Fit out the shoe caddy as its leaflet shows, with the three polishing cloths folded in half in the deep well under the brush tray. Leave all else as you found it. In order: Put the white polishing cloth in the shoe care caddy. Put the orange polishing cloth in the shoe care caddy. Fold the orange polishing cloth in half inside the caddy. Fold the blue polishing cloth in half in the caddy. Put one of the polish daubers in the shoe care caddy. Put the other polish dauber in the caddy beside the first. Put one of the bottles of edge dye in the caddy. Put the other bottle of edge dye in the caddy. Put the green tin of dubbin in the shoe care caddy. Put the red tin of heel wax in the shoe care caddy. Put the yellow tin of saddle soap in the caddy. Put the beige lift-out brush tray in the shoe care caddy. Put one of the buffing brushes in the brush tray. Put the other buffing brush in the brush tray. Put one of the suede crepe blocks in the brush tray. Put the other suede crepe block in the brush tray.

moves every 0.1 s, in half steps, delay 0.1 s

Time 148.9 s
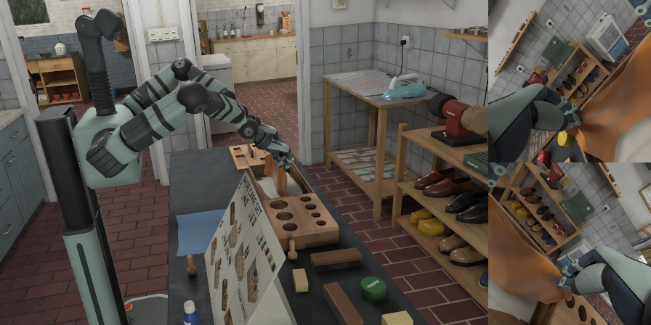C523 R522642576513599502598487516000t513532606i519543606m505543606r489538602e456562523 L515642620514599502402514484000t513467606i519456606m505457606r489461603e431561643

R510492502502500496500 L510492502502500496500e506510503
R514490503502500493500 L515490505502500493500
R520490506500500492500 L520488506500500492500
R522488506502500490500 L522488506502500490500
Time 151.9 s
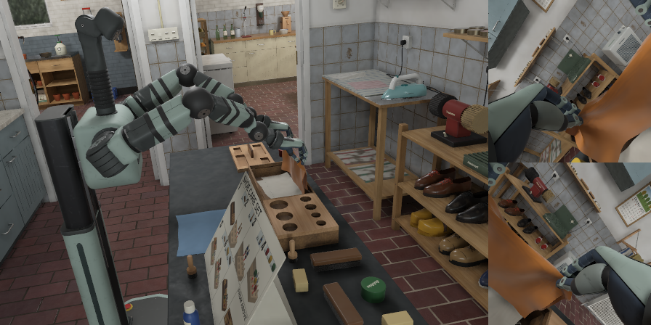C523 R538639579534594505593466515000t513532606i519543606m505543606r489538602e458567528 L531639624534594505407534485000t513467606i519456606m505457606r489461603e435566642

R476508495 L476510495
R473514495 L473512495
R476516495500500503500 L475514497500500503500
R479518495 L479518498
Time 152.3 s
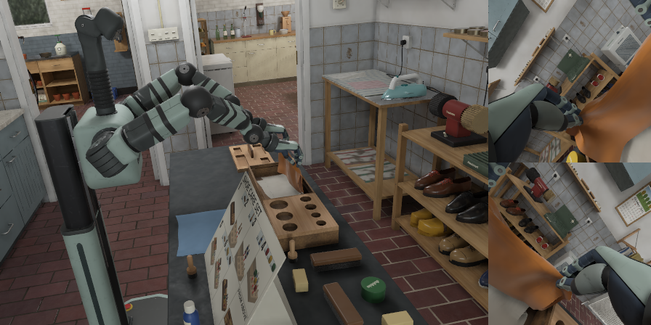C523 R533641579534594505593466515000t513532606i519543606m505543606r489538602e458566526 L526641623534594505407535485000t513467606i519456606m505457606r489461603e434565643

R480522497500500503500 L482520498498500504500
R480524497500500506500 L482524495500500506500
R483524497500500506500 L483524497500500506500
R483522497498500504500 L483522497
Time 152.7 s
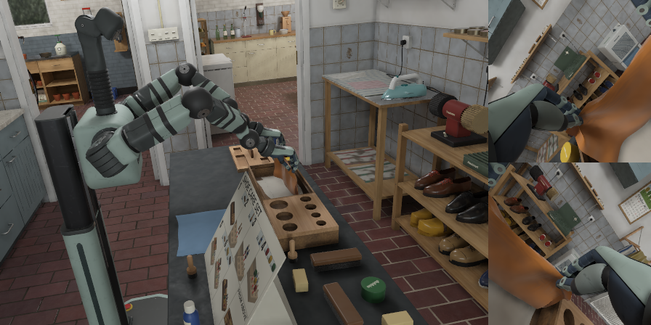C523 R530646578532595505593468515000t513532606i519543606m505543606r489538602e458567526 L522645622531595505406532485000t513467606i519456606m505457606r489461603e434566644

R484520498498500504500 L483520497498500504500
R487516498 L486518497
R490512498500500503500 L490512498500500503500
R493506498 L494506500
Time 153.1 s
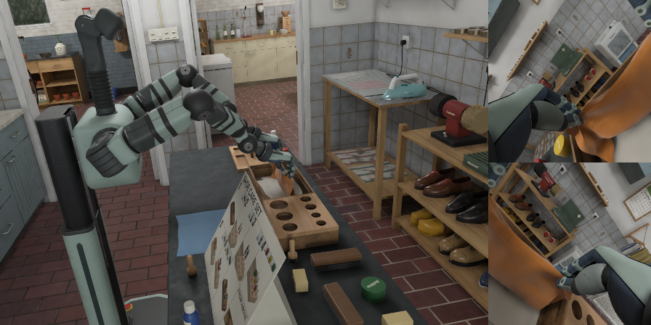C523 R526651578528596505595471515000t513532606i519543606m505543606r489538602e459568526 L519651622528596504405528485000t513467606i519456606m505457606r489461603e434568644

R496502498
hold
hold
hold
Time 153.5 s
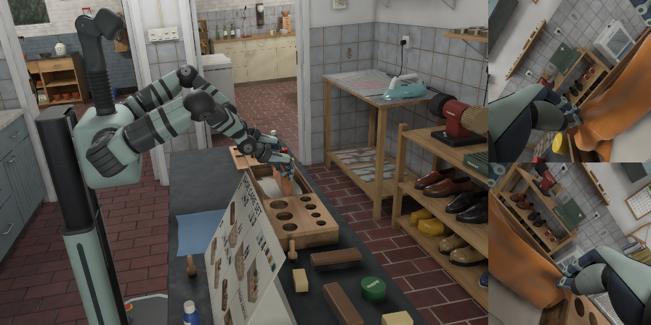C523 R526652577527596504595473515000t513532606i519543606m505543606r489538602e459569526 L518652622527596504405527485000t513467606i519456606m505457606r489461603e435568644

hold
R499494499 L499494499
R501488499 L501488499
R506480500500500497500 L504480499501500499500
R508472500 L508472500500500497500
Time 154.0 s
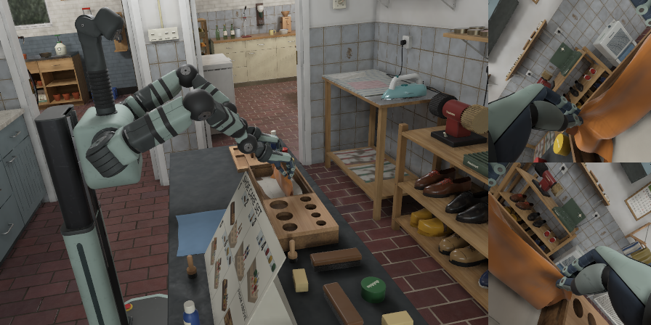C523 R526651577527596504595472515000t513532606i519543606m505543606r489538602e459568526 L519651622527596504405528485000t513467606i519456606m505457606r489461603e434568644

R510464502500500497500 L511466500500500497500
R513460502500500497500e497494494 L513462502500500497500
R516460502502500496500 L516460502502500496500
R520460501502500496500 L517460503502500496500
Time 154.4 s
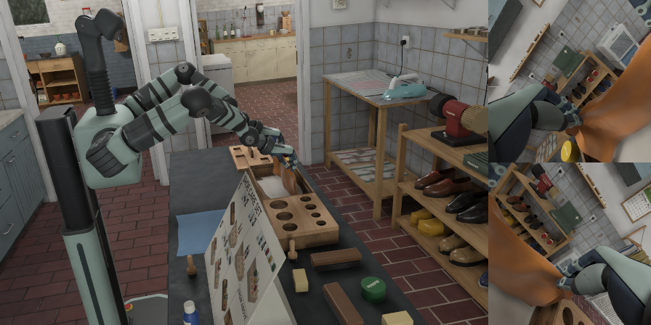C523 R529644578529596504594471515000t513532606i519543606m505543606r489538602e458566525 L521644622529596504406529485000t513467606i519456606m505457606r489461603e433565643

R521462502500500494500 L520462501500500494500
R520466503500500494500 L521464502500500494500
R523466503502500493500 L524466505502500493500
R527468502502500493500 L525468503502500493500
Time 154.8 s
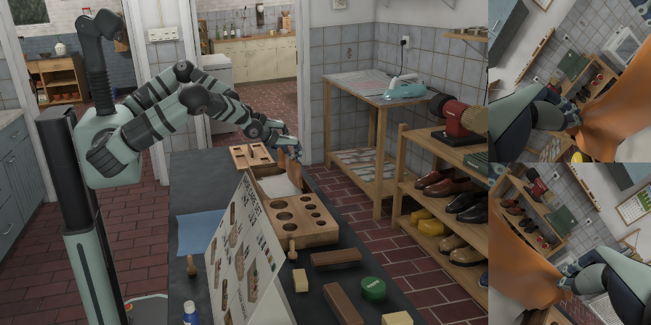C523 R534636579533594505593466515000t513532606i519543606m505543606r489538602e457564526 L527635623533594505407534485000t513467606i519456606m505457606r489461603e432563642

R528474504502500493500 L527474502502500493500
R531480504 L531480504500500494500
R534488504500500494500 L535488505500500494500
R535494505500500494500 L535494505
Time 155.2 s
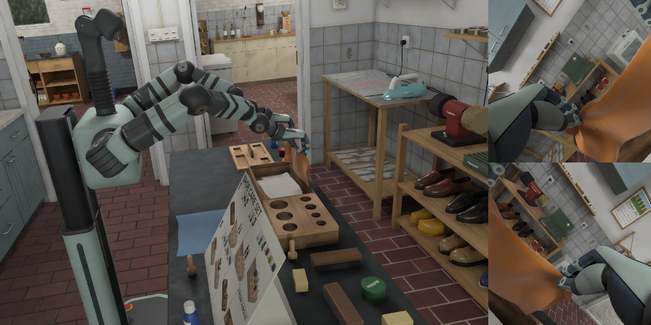C523 R540631580537593506592463515000t513532606i519543606m505543606r489538602e457564527 L533631624537593506408537485000t513467606i519456606m505457606r489461603e433563640

R538498505502500496500 L538498505502500496500
R538500505502500496500 L538500505502498496500
R537504504502500496500 L537504504502500496500
R532508502500500497500 L532506505500500494500
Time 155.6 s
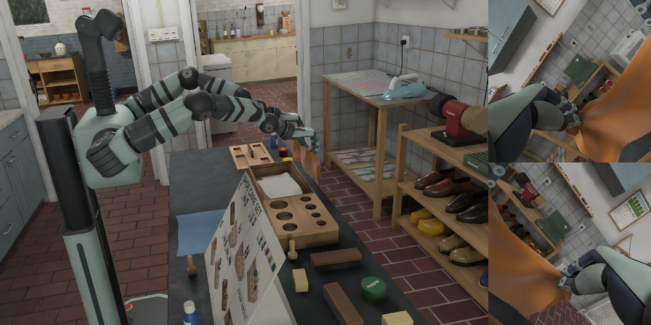C523 R551630582540591507590460515000t513532606i519543606m505543606r489538602e459570531 L543630626540591507410541485000t513467606i519456606m505457606r489461603e437569636

R523516503500500497500 L523514503
R514522503500500497500 L514522503
R506530500 L504532502
R497536497 L496536498
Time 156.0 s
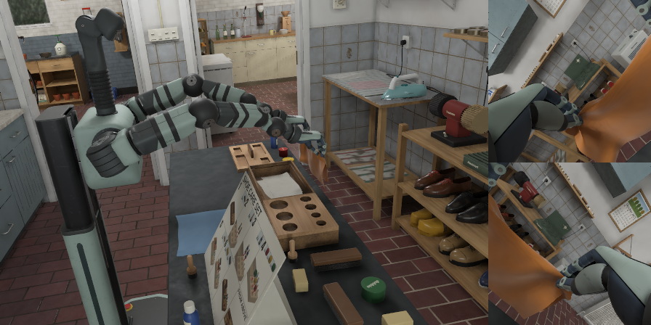C523 R556634583541591507590458515000t513532606i519543606m505543606r489538602e460577535 L548634627542591507410542485000t513467606i519456606m505457606r489461603e441575634

R487534495 L487534498
R479528495 L480528497e501516513
R469522494 L469520496
R462516495 L462516495
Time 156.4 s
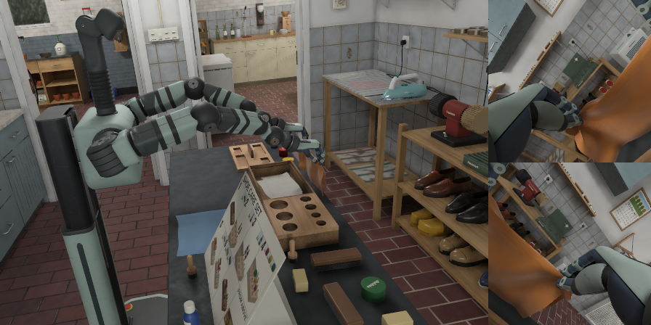C523 R554642582541591507590458515000t513532606i519543606m505543606r489538602e461580534 L547641626542591507411542486000t513467606i519456606m505457606r489461603e441578635

R459512495 L459514495
R458512493 L458514493
R456514492 L458514493
R458516493 L459516492
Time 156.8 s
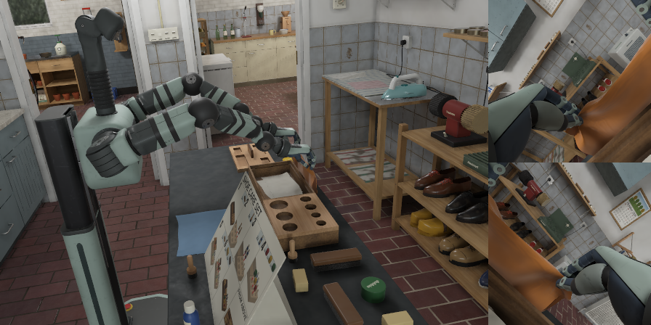C523 R546645581542591507589458515000t513532606i519543606m505543606r489538602e461576531 L539645625542591507411542485000t513467606i519456606m505457606r489461603e439575640

R461518493500500503500 L461516493500500503500
R462520492e503502489 L461518493
R463522493498500504500e503506489 L462522495498500504500
R463522493500500506500 L465522495500500506500
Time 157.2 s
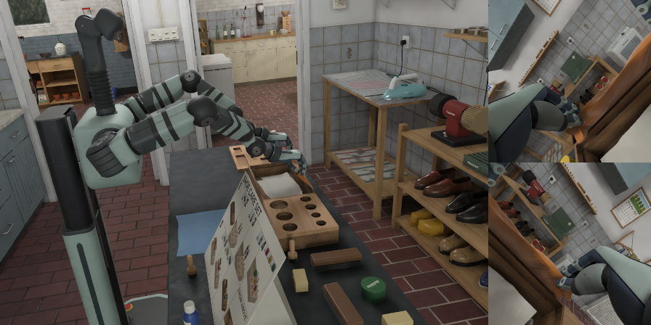C523 R538649579541591507590459515000t513532606i519543606m505543606r489538602e461574528 L530649624541591507410541485000t513467606i519456606m505457606r489461603e437573642

R468520495 L469520494500500506500
R473516495500500503500 L473516495
R480512497 L480512497
R487506498499500501500 L487506498
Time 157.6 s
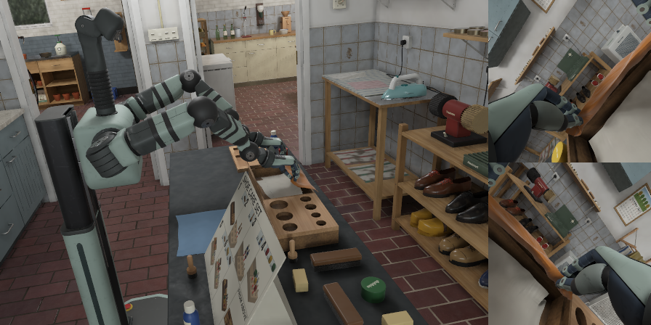C523 R530655578538592506591462515000t513532606i519543606m505543606r489538602e461574527 L523654623538592506409538485000t513467606i519456606m505457606r489461603e437573644

L493502498500500503500
hold
R497498500 L499498499500500500500
hold
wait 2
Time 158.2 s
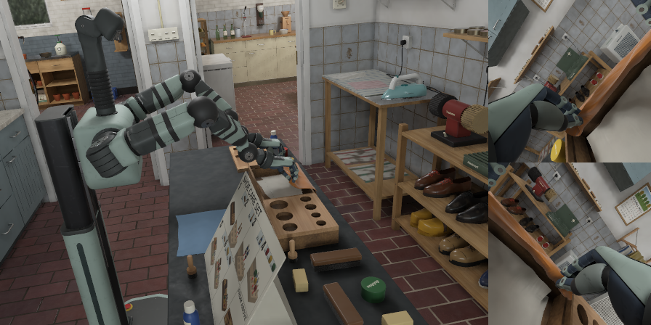C523 R529655578537593506591462515000t513532606i519543606m505543606r489538602e461574527 L522655622537593506408537485000t513467606i519456606m505457606r489461603e437573644

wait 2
R496500498501500501500 L496500498
R494502497500500503500 L493502498499500501500
R490506496498500504500 L490506496498500504500
R487510495500500506500 L489508494500500506500
R486512494500500506500 L486512494501500507500
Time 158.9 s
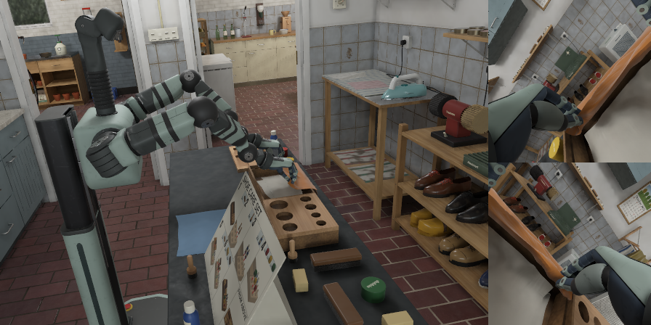C523 R528657578535594506592465515000t513532606i519543606m505543606r489538602e461574527 L521657622535594505408535485000t513467606i519456606m505457606r489461603e437573644

R483514491498500507500 L482514492500500508500
R482516492498500510500 L482516492498500510500
R482516492498500510500 L482516492498500510500
R482516492498500510500 L483516494498500510500
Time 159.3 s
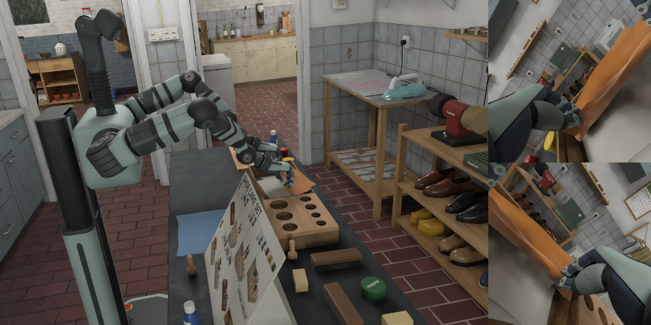C523 R525660576530595505594470515000t513532606i519543606m505543606r489538602e461574526 L518660621529595505406530485000t513467606i519456606m505457606r489461603e437573643

R482516492498500510500 L483516494498500510500
R482514495498500510500 L482514495498500510500
R480514497498500513500 L480514494497500511500
R480514497498500513500 L480514497498500513500
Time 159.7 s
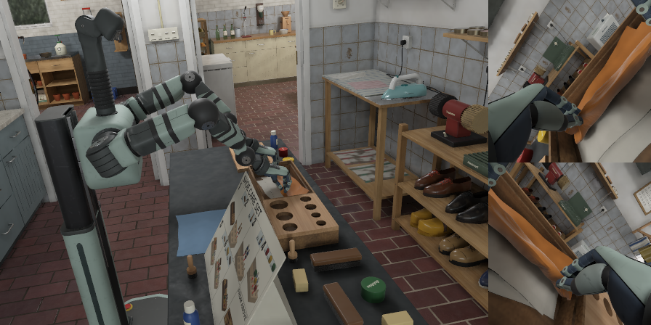C523 R521664575521598503596479516000t513532606i519543606m505543606r489538602e462575525 L514664619521598503404521484000t513467606i519456606m505457606r489461603e437574643

R480514497498500513500 L480514497498500513500
R480514497498500513500 L480514497498500513500
R482514495498500513500 L480514497498500513500
R482514495497500514500 L480512497498500513500
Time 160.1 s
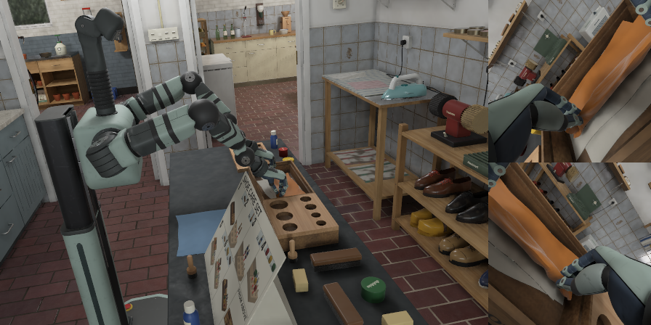C523 R517668574511599502598489516000t513532606i519543606m505543606r489538602e462575525 L509668619511599502402511484000t513467606i519456606m505457606r489461603e437574643

R482512495498500516500 L483512497498500516500
R482512498498500516500 L483512497498500516500
R482512498498500516500 L482512495498500516500
R484510498498500513500 L483510497497500514500
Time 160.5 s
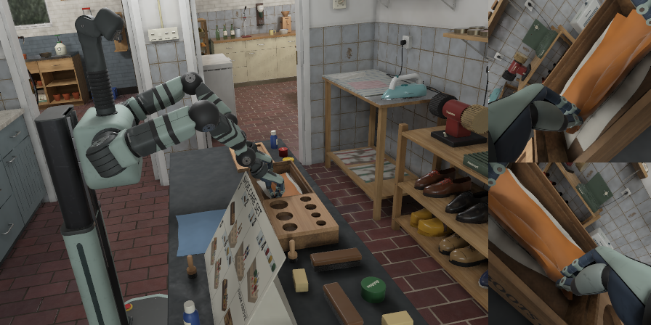C523 R513671573500600500599500516000t513532606i519543606m505543606r489538602e462576525 L506671618500600500401500484000t513467606i519456606m505457606r489461603e438575643

R487506498500500511500 L486508500498500513500
R490504498500500508500 L489506500500500508500
R493502498498500504500 L493502498498500504500
L496500498
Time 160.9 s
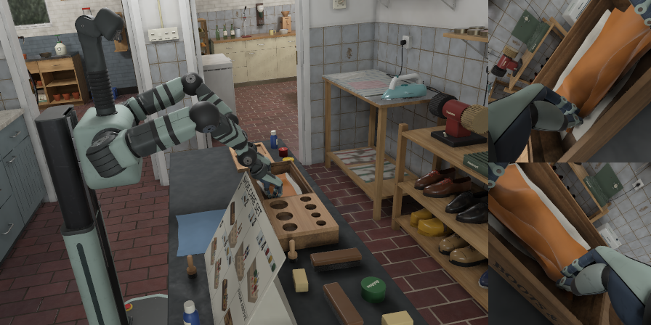C523 R511673573492600499598508516000t513532606i519543606m505543606r489538602e462577524 L503673617492600499402492484000t513467606i519456606m505457606r489461603e438576642

R496500498499500501500 L497498500500500500500
hold
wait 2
Rt504536480
Rt503527486i498485493m499494495r500504500 L500500500t503472486i497515493m499506495r500497500
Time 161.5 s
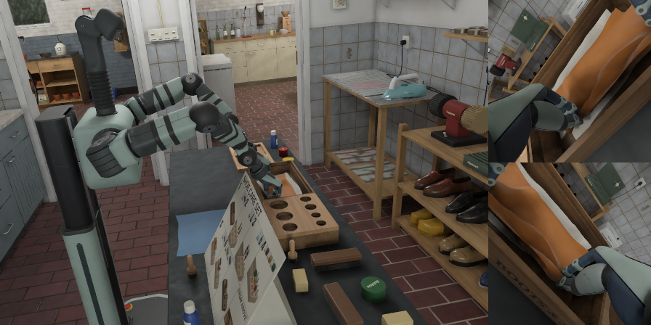C523 R510673573491600498598509516000t513532606i519543606m505543606r489538602e462577525 L503673617491600498402491484000t513467606i519456606m505457606r489461603e438576642

Rt500508495i499499498m499503498r499512501 Lt501492496i499501498m499496498r500490500
Rt500494499i500509500m499511500r499513500 Lt500507499i498491500m499489500r500488500
Rt501492499i501513500m500511500r500509500 Lt500510499i497489499m500490499r500488500
Rt500490500i501511499m500510500r501507500 Lt500512500i498490499m500491500
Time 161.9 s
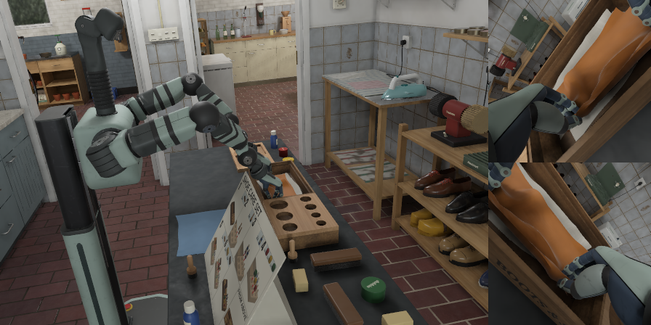C523 R510673573491600498598509516001t512533604i517546605m503546605r489547603e462577525 L503673617491600498402491484001t513466604i520454606m503452605r489454603e438576642

Rt500494501i500505500m500504500 Lt499506500i499495500m500497500r500495500
Rt500498500i500500499m500501500 Li499499500
R500498500i500499500m500499500 Lm500501500
R500500500t500501500i500499500m500499500 Lt500499500i500501500
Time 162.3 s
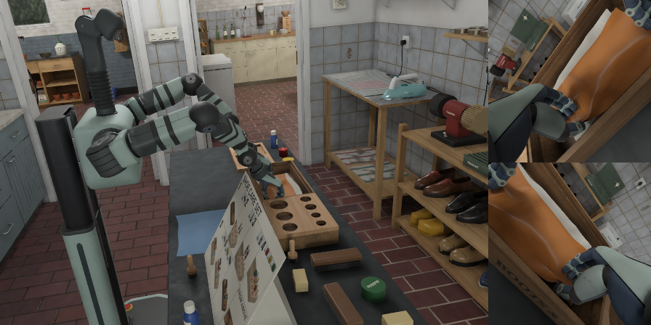C523 R510673573491600498598509516019t513524604i518555605m503555605r490554603e462577525 L503673617492600498402491484019t512476604i517445605m503445605r489445603e438576642

R500502500 L500500500
R501502499 L501502499
R501500499 L501502499
R501500499 L503500500
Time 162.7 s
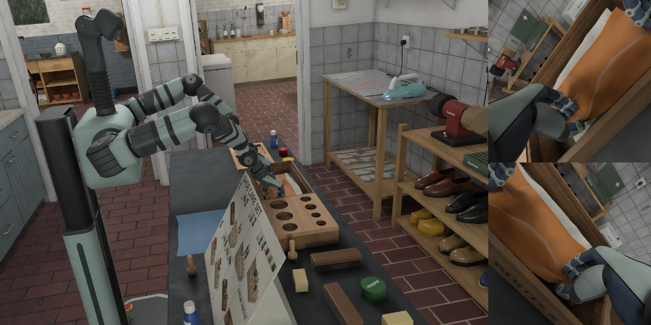C523 R511673573491600498598509516017t513524604i518555605m503554605r490554603e462578525 L503673617491600498402491484017t512475604i517446605m503445605r489445603e438576642

R500500500 L501500501
R500500500
L499500499
R497500500 Lm500501500
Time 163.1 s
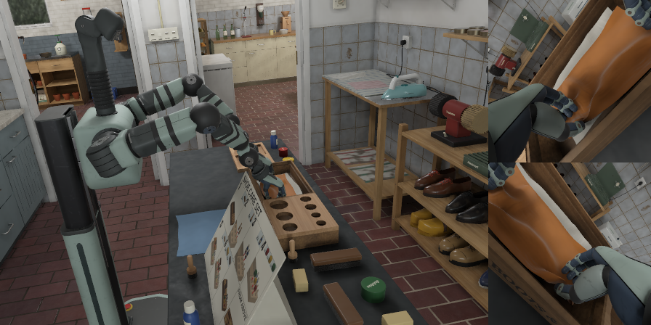C523 R511674573491600498598509516017t513525604i518554605m503554605r490554603e463578525 L504674618492600498402491484017t512475604i517446605m503445605r489445603e439577642

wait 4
R499498499
Lm500499500
hold
hold
R499494499 L497494500
R499490499501500499500 L497490500
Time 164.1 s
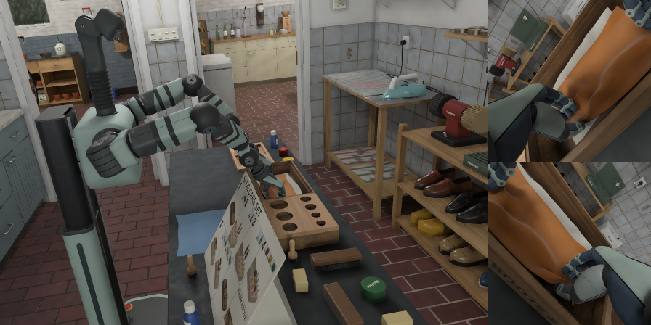C523 R511674573491600498598509516017t513525604i518554605m503554605r490554603e463578525 L504674618492600498402491484017t512475604i517446605m503446605r489445603e439577642

R497482500 L499482499501500499500
R497476500500500497500 L499476499500500497500
R499470499 L497470500500500497500e494490508
R499466499502500496500 L499466501502500496500
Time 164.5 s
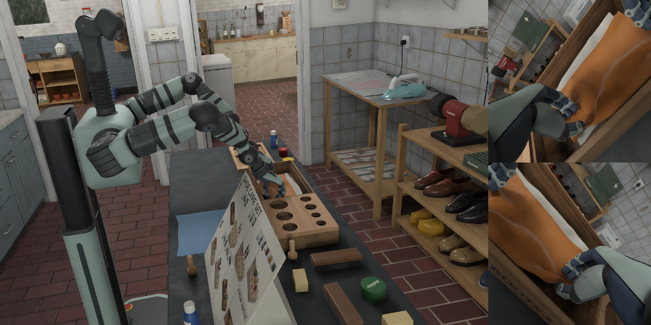C523 R511670573492600499598508516017t513525604i518554605m503554605r490554603e462576525 L504670617492600499402492484017t512475604i517446605m503445605r489445603e438574642

R497464500502500496500 L499464501502500496500
R499462499500500494500 L499464499500500494500
R499464499500500494500 L496462498500500494500
R497464500500500494500 L497464500502500496500
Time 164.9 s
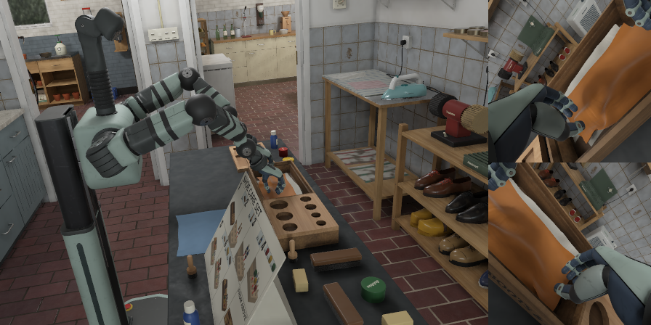C523 R512663573496600499599504516017t513525604i518554605m503554605r490554603e460570523 L504663618496600499401496484017t512475604i517446605m503445605r489445603e436570644

R497468500502500496500 L497468500502500496500
R497474500502500496500 L497474500502500496500
R497480500 L497482500500500497500
R497488500 L499486499
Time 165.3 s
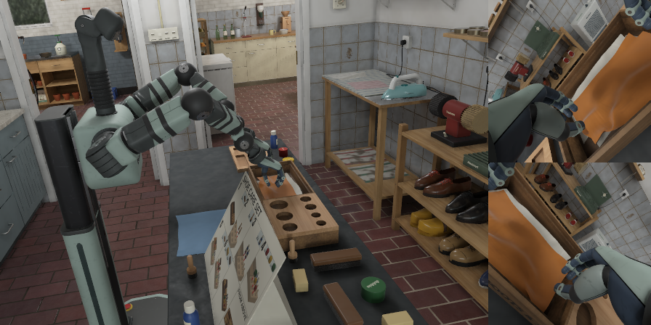C523 R512657573499600500599501516017t513525604i518554605m503554605r490554603e459566522 L504657618499600500401499484017t512475604i517446605m503445605r489445603e433566644

R499494499
hold
R499498499
hold
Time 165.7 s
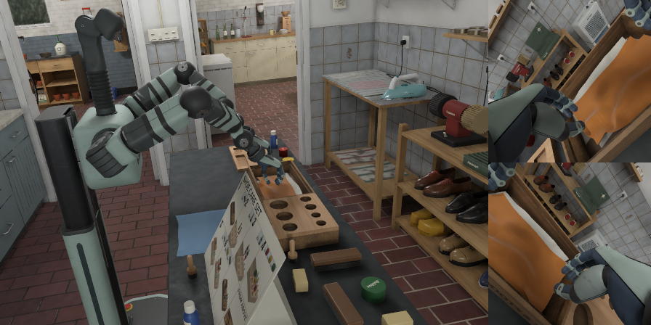C523 R512655573500600500599500516017t513525604i518554605m503554605r490554603e458565522 L504655618500600500401500484017t512475604i517446605m503445605r489445603e433565644

B499499500
B495492500
B489480500
L496496493501500499500 B481467500
B475457500
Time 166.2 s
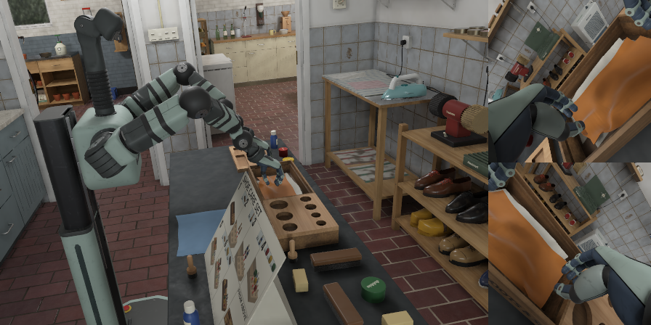C523 R510655571499600499599501516017t513525604i518554605m503554605r490554603e457565517 L503655615499600499401499484017t512475604i517446605m503445605r489445603e431565640

B473454500
B475456500
B479463500
B486475501
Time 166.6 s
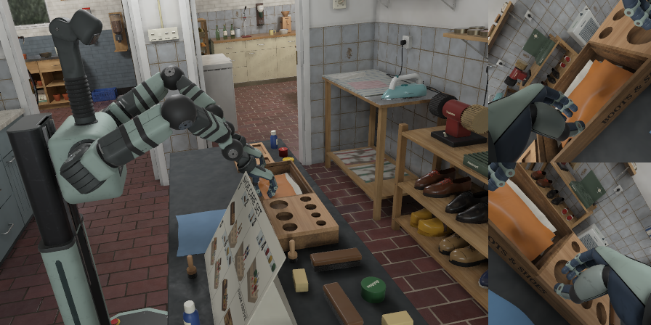C523 R502654547500600501599500516017t513525604i518554605m503554605r490554603e449565496 L495654591500600501401500484017t512475604i517446605m503445605r489445603e424565619

B494490501
hold
hold
hold
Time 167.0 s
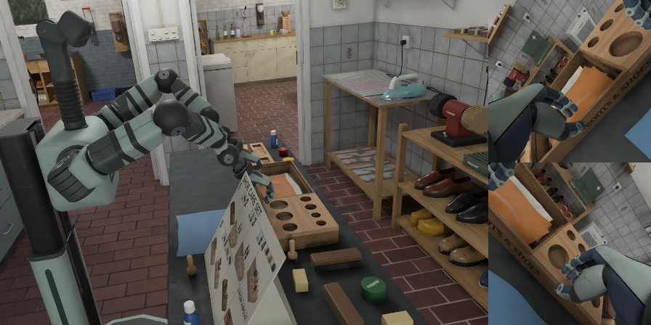C523 R501655541500600500599500516017t513525604i518554605m503554605r490554603e447565490 L493655585500600500401500484017t512475604i517446605m503445605r489445603e422565612

hold
hold
hold
hold
